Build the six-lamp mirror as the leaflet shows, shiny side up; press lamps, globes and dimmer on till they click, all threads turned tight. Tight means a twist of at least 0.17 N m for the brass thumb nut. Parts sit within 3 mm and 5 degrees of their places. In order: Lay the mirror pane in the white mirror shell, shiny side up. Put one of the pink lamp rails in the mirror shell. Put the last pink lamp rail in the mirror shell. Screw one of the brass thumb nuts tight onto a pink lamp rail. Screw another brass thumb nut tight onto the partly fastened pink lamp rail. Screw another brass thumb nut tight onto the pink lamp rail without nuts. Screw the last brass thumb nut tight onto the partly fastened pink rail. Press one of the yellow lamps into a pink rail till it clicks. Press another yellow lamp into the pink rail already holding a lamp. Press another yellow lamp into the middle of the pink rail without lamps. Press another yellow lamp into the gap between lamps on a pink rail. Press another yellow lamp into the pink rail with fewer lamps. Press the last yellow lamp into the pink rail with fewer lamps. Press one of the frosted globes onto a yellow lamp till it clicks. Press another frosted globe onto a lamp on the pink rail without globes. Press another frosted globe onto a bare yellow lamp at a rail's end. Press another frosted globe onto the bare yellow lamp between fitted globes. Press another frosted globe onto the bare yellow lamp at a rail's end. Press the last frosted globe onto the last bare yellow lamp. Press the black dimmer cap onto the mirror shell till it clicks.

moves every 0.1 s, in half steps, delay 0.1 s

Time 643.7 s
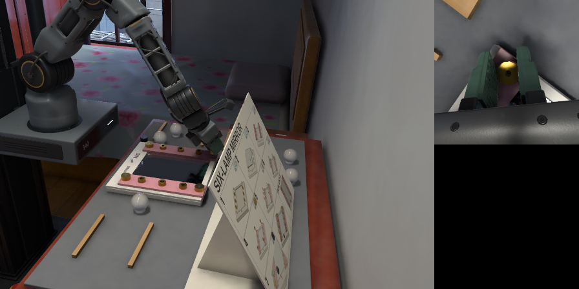C528 R509633498546583532558500418024e433529500

hold
R500502500
R500506500
hold
hold
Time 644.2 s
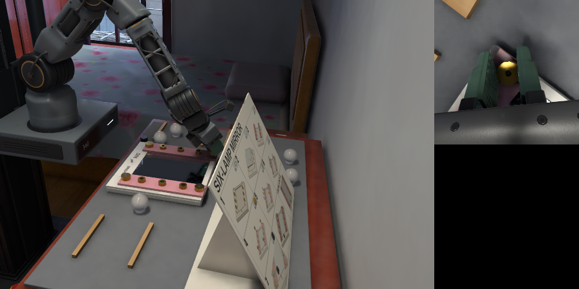C528 R509634498546583532558500418024e433529500

hold
R500498500500500500510
R500498500500500500506
hold
hold
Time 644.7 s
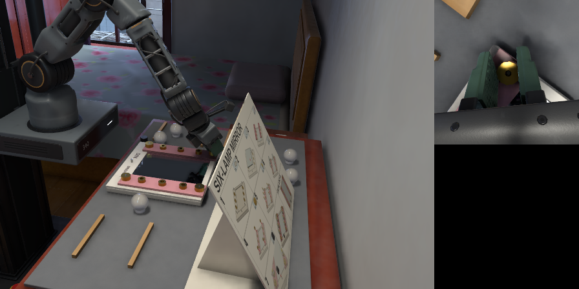C528 R509633498546582532558500418031e433529500

hold
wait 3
R496494502498468503500
R494490506494434506500
R493492503491410506500
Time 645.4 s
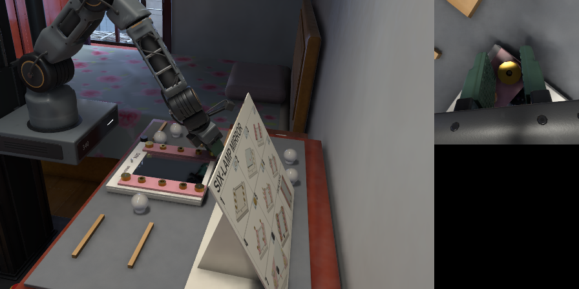C528 R508632498536584540575499434030e435530499

R491498504490398508500
R488500500487392506500
R489500498487390502500
R490498496488390500500
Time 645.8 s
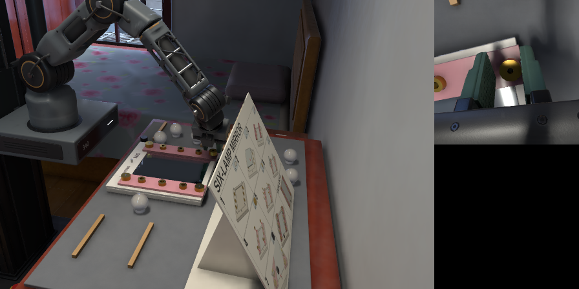C528 R506632499503589546600499495030e442538498

R493500496488392497500
R494500494488392493500
R494500494489392491500
R497498493492392490500
